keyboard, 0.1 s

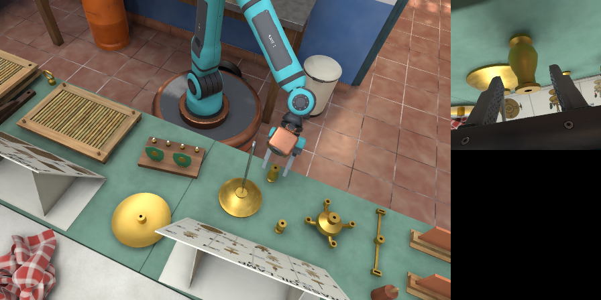R 224 829 526, -25 77 -59, 92 0 -40, 58. Camera 890, 6 81 58, 100 -8 0

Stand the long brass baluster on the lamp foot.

> f1
